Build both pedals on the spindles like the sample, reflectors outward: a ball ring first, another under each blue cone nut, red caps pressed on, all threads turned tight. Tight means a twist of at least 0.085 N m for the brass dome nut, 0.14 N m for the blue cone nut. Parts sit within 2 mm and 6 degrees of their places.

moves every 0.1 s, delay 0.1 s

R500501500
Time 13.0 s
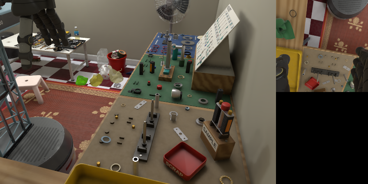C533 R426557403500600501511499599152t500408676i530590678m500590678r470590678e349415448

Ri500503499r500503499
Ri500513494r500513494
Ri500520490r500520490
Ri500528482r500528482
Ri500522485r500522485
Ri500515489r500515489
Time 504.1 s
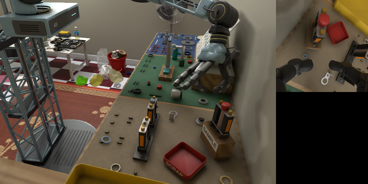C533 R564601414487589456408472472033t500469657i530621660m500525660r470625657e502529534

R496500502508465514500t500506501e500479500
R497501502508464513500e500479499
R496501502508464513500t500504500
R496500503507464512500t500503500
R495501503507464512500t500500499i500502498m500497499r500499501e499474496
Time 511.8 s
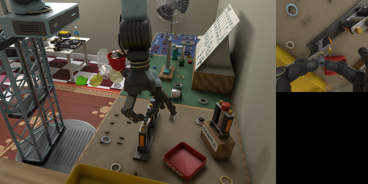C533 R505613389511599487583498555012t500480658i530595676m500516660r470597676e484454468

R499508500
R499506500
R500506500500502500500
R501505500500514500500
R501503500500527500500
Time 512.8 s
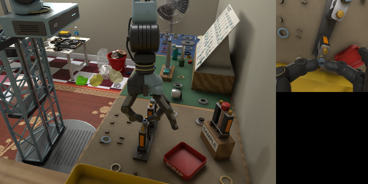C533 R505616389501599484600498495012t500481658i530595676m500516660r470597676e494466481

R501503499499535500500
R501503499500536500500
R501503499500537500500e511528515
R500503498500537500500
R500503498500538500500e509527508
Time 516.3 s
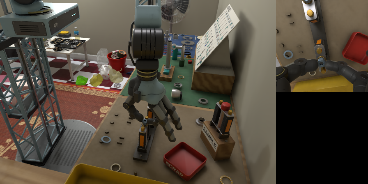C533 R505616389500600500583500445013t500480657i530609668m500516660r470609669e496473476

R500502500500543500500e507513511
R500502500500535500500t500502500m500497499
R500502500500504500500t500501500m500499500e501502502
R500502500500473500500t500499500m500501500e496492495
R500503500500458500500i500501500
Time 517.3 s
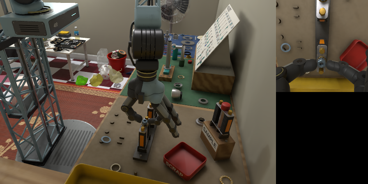C533 R505617389500600500596500472018t500477657i530609669m500519660r470609669e495472475

R500500499500454500500t500506500m500495500
R500500501500454500500m500495500
R500500501500461500500t500501501m500501500
R500501500500480500500t500501499i500501499m500498498r500501500
R500502500500502500500t500502498i500498501m500496497r500495505
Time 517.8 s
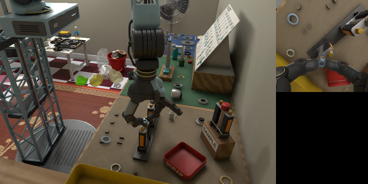C533 R505616389500600500584500554016t500479658i530623659m500518660r470624657e487462464

R500502501500525500500i500496503r500493506
R500501500500541500500t500502499i500495504m500496499r500492506e512512517
R500502500500546500500i500497502r500494505
R500502500500546500500r500493505e512515518
R500502500500546500500r500494504
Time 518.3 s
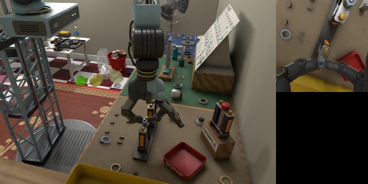C533 R505616389500600500600500501014t500480657i530612667m500517659r470616664e491465469

R500502499500546500500r500498501
R500502499500545500500t500503499m500496499r500498501e510514514
R500502499500545500500r500497502
R500502500500544500500e508514513
R500502500500544499500
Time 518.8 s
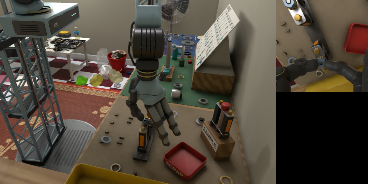C533 R505616389500600500574500432013t500480657i530609669m500517659r470611668e496473476

R500502500500522500500t500501500i500503498m500498500r500500499
R500502500500487500500t500499500i500501500m500500499r500502499e499497498
R500502500500464500500m500501500
R500502500500456500500r500502499e493487489
R500502500500455500500t500498500i500499501m500502500
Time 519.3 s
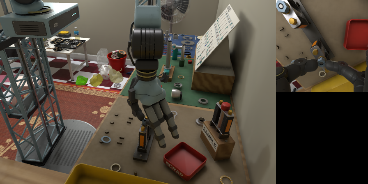C533 R505616389500600500565500424014t500479657i530610669m500517659r470611668e496474477

R500502500500455500500t500498500i500500501m500502500e484476478
R500501500500454500500t500497500m500502500
R500500500500454500500m500502500
R501500501500453500500t500504501i500516487m500497501r500514489
R500501501500452500500t500506501m500496501e486485483
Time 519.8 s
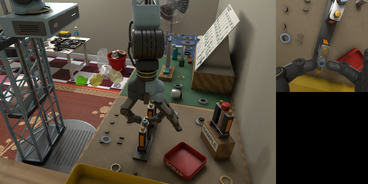C533 R505617389500600500600500507020t500476657i530607671m500520659r470611668e489464466

R499500500500455500500
R500501501500472500500t500500499m500499500
R501501500500490500500t500500499i500504496m500496498r500500501
Rt500502498i500501499m500495497r500494505
R500502500i500498502r500493506
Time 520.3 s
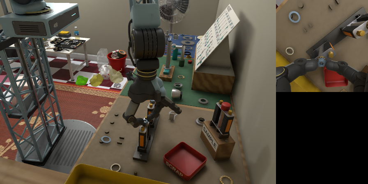C533 R505617389500600500583500556014t500479658i530620661m500517660r470624657e484459460

R499502500500504500500t500503499i500498502m500496498
R499502500500520500500i500498501r500499501e506505510
R499501500500538500500i500498502r500501499
R500501500500547500500r500501499e514513519
R499502500500548500500i500501499
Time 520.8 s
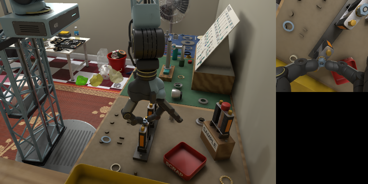C533 R505616389500600500597500522013t500480657i530614666m500516659r470615665e486461463

R499502499500547500500r500498501e513514518
R499502499500547500500i500499501r500497502
R499502499500546500500i500497502m500495498r500496503
R499502499500545500500r500495503e510514515
R499502500500545500500t500503499i500499501
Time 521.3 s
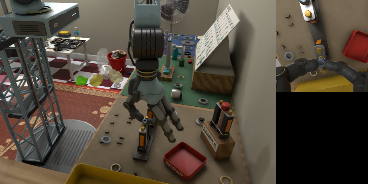C533 R505616389500600500581500441013t500480657i530613666m500516659r470612667e493468471

R499502500500546500500i500497502m500494498r500496502e509514514
R499502500500526500500t500501499i500498501m500497499r500501500
R500502500500490500500t500499500i500499500m500499500r500503499
R500502500500464500500i500502499m500501500
R500502500500455500500e484477478
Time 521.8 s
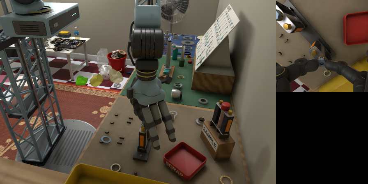C533 R505616389500600500558500419013t500480657i530611668m500517659r470611668e496473476

R500502501500453500500t500498500m500502500r500501499
R501501500500453500500r500499500
R501501501500453500500t500497500m500502500
R500501501500453500500t500500501i500505496m500501501r500509493e487485483
R499500500500453500500t500505501i500512490m500497501r500518486
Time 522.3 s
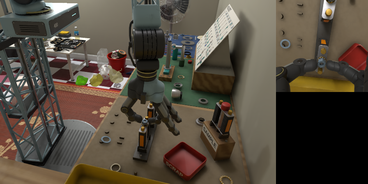C533 R505617389500600500598500483018t500478657i530613667m500519660r470606671e488463465

R499501500500452500500m500495500e486487482
R500501500500457500500t500505500m500500499
R500501501500475500500t500501499i500504496m500497498
R501501500500497500500t500501498i500499500m500495497r500500499
R501502500501522500500i500497503r500497503e507506510
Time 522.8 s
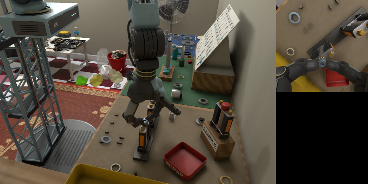C533 R504616389500600500584500555014t500481658i530622660m500518660r470622659e482457456

R500502500500540500500t500502499i500497502r500496504
R500502500500548500500i500499501m500497499r500497502
R500502500500550500500t500503499i500498501r500497502e515513520
R500502499500549500500i500495503
R500502499500548500500i500497502e514515520
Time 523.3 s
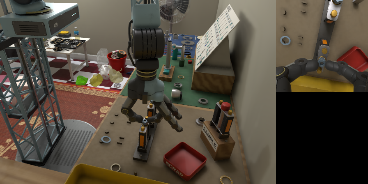C533 R505616389500600501600500492013t500481657i530617663m500517659r470614666e487462464

R500502499500548500500i500495504
R500502499500547500500i500495504r500504497
R499502499500546500500i500496503e511515516
R499502499500542500500t500502499i500499500r500504497
R500502500500512500500t500501500i500502498m500499500r500501499e500500501
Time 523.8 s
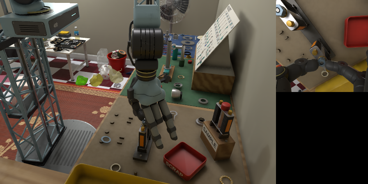C533 R505616389500600501552500415013t500481657i530610669m500517659r470612668e493469472

R500502500500478500500t500499500i500503498m500501500r500499501e487482482
R500502500500459500500
R500502500499454500500t500498500m500501500r500501499
R501501501499453500500m500501500
R500501500500452500500t500497500m500502500e487486483
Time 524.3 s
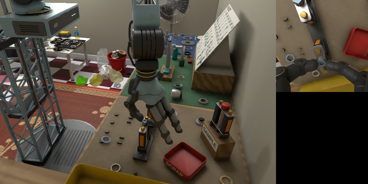C533 R505617389500600500586500449016t500479657i530613667m500518659r470610669e489464466

R500501499500452500500m500502500r500499501
R500501500500452500500t500503501i500512490m500499501r500514489
R500500501500451500500t500506501m500496501e485487481
R499501501500451500500
R500501501500464500500t500500499m500499500
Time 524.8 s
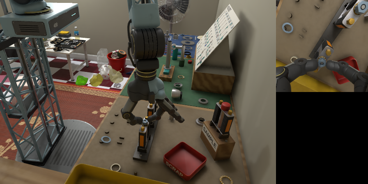C533 R505616389500600500594500535015t500480658i530622659m500518660r470622660e482457456

R501502500500484500500t500501498i500499501m500497498r500500499
Rt500502498i500493506m500496497r500497503
Rm500496498r500495505
R500501500t500503499i500492506r500492506
R500502500500515500500i500493505r500494505
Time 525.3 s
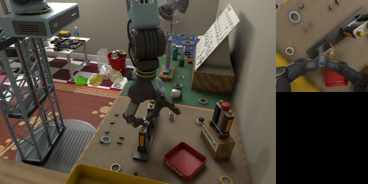C533 R505617389500600500583500556013t500480658i530618662m500516659r470621660e478455452

R499502500500535500500t500503499i500493505e512508516
R499503500500548500500i500494504
R499503500500550500500i500495503
R499503500501550500500e516514521
R499503500501549500500
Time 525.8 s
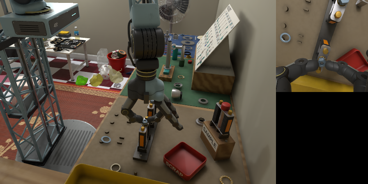C533 R505616389500600500600500491013t500481657i530609669m500517659r470614666e484458459

R500503500500548501500m500496499
R499503499500547500500r500501499
R499503499500547500500e513515519
R499503499500547500500r500502498
R500503500500524501500t500501499m500498499r500502498
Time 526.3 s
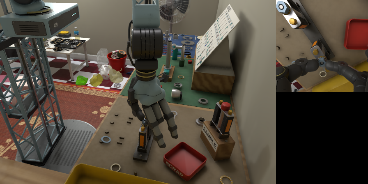C533 R504616389501600501564500423013t500481657i530608669m500517659r470612667e491466468

R500503500500487500500t500501500m500499500r500502498
R500503500500461500500t500499500m500501500r500503498e491488488
R500502500500454500500
R500503501500453500500t500498500m500502500e489487486
R500502500500452500500t500498500m500502500
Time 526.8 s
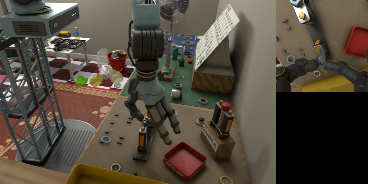C533 R505617389500600501584500446015t500480657i530608669m500518659r470612668e489464467

R500502500500452500500t500497500m500503500
R500501500500452500500t500501501i500517488m500501501r500512490
R500501501500451500500t500505501m500501501e485486482
R500500501500450500500m500501501
R500501500500461500500t500500499m500499500e488491486
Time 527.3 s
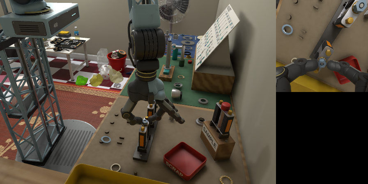C533 R504617389499600500595500532017t500480658i530622659m500521660r470623659e482458457

R501501500t500501498i500499501m500496498r500499500
R501502501500508500500t500501498i500496504m500495498r500496503
R501501501500532500500t500502499i500494505r500494505
R500501500500546500500i500494505r500492506e515510520
R500502500500550500500t500503499i500496503r500492506
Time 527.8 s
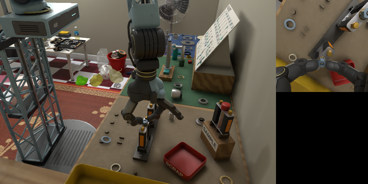C533 R504617389500600500596500528014t500480657i530618663m500518659r470620661e481456455

R500502500500550500500r500492506e515513521
R500502499500549500500i500501499m500498499r500493505
R500502499500548500500i500502498m500497499e514514520
R500502499500547500500
R500502499500547500500r500498501
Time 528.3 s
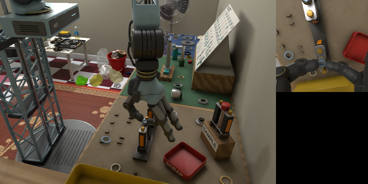C533 R505617389500600501582500443014t500481657i530611668m500518659r470609669e488463465

R499502499500548500500e512515517
R499502499499527500500t500501500i500503498m500498500
R500502499499490500500t500500499i500501499m500499500r500501499
R500502499500463500500t500499500m500501500
R500502499500454500500e489486484
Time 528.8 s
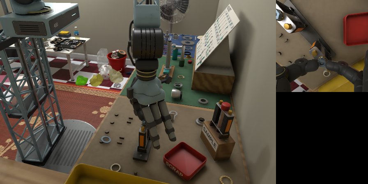C533 R505617389500600500560500420014t500481657i530609669m500518659r470608669e492467471

R500502500500453500500t500498500i500503498m500502500r500501500
R500502501500453500500t500498500m500502500
R500501500500453500500e486487483
R500500500500452500500t500500501i500512491m500501501r500515488
R500501501500451500500t500500501i500516487m500497501r500515488
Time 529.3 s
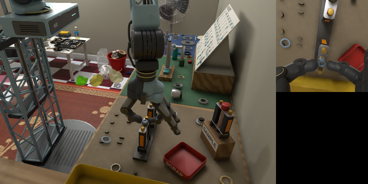C533 R505617389500600500600500494018t500478657i530609670m500520659r470610668e486460461

R499501500500450500500e485487481
R499501500500459500500m500496500
R500501501500479500500t500501500m500499500r500501499
Rt500503499i500502498m500497498r500497503
R500501500500500500500t500505498i500497502m500495497r500494505
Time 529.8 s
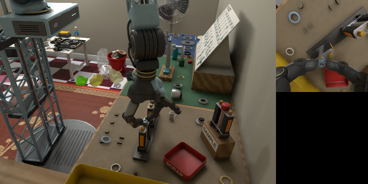C533 R504617389500600500583500556016t500478658i530621660m500518660r470624657e479455453

Ri500493505m500494497r500492506
R500501500500510500500t500503499i500494505m500497499r500492506
R500502500500529500500i500499500m500497499r500492506
R500502500500544500500i500503497e515511520
R500502500500550500500i500504497m500496499r500494504
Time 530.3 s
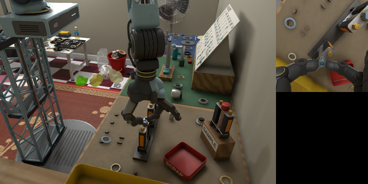C533 R504617389500600500595500532013t500481657i530610669m500517659r470613666e481456455

R500502500500550500500r500495503
R500502499500549500500e515514520
R500502499500548500500
R500502499500547500500
R499502499500547500500e512514517
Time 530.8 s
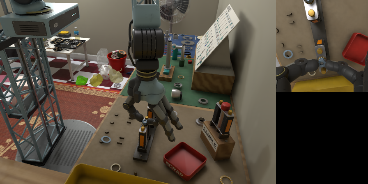C533 R505617389500600500584500446013t500481657i530612668m500517659r470608669e489463465

R499502499500546500500
R499503500500535500500t500501499m500498499
R500503500500502500500t500501500i500501500m500499500e501501502
R500503500500471500500t500499500m500501500e495493493
R500502500500456500500
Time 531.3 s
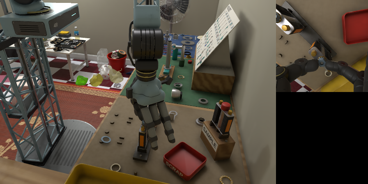C533 R505617389500600500554500416013t500481657i530612668m500517659r470608669e493468471

R500502500500453500500t500498500i500500501m500501500
R500501500500452500500t500498500m500501500e488486485
R500501500500452500500t500497500m500502500
R500501501500452500500m500502500
R500501500500452500500t500504501i500513489m500498501r500517488e485486482
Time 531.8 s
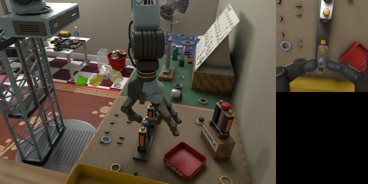C533 R505617389500600500599500487019t500478657i530612668m500520659r470608669e487461463

R500501500500451500500m500496501
R500501501500454500500e486489483
R500500500500471500500t500500499m500499499
R500501501500494500500t500502498i500502498m500496497r500499500
R500502500500521500500i500499501r500496504
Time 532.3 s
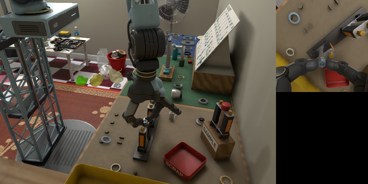C533 R504617389500600500584500554015t500480658i530621660m500518661r470624658e480456454

R500502500500541500500t500503499i500497502m500496498r500494505e513509517
R500502500500549500500i500497502r500492506
R500502500500550500500i500497502r500493506e515513521
R500502499500549500500i500494504r500493505
R500502499500548500500i500493505r500495504e514514520
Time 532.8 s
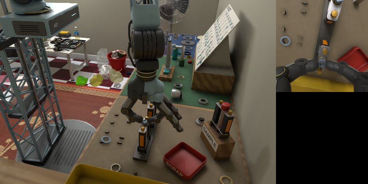C533 R505617389500600500599500483013t500481657i530617664m500517659r470615665e485460461

R500502499500547500500i500493505r500499501
R499502499500547500500i500495503r500499501
R499502499500546500500r500501499e512514517
R499502499500541500500m500497499r500502499
R500502500500512500500t500501500i500501499m500499500r500502499
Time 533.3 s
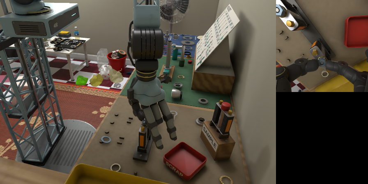C533 R505617389500600500559500419013t500481657i530608669m500517659r470612667e492467470

R500502500500478500500t500499500i500502499m500501500r500501500
R500502500500459500500r500499501e491488488
R500502500500454500500t500498500
R501502501500453500500m500501500e489487485
R500501500500453500500t500497500m500502500
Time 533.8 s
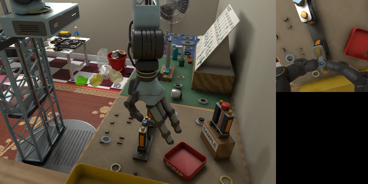C533 R505617389500600500586500449016t500479657i530610668m500519659r470613666e490465467

R500501500500452500500
R500501500500452500500t500502501i500515489m500499501r500511490e485486483
R500501501500451500500t500505501m500496501
R500501501500451500500e485487482
R500500500500465500500t500501500m500499500
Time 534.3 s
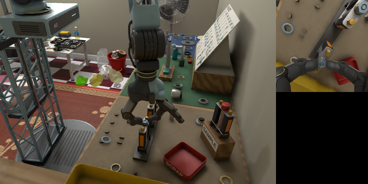C533 R505617389500600500596500527017t500479658i530621660m500519660r470620661e483458457

R500501500500484500500t500502498i500501499m500498498r500500501
Ri500498502m500496497r500497503
Rt500502498i500496504r500494505
Rt500503499i500495504m500496499r500493506
R500502500500515500500t500503499i500496503r500492506
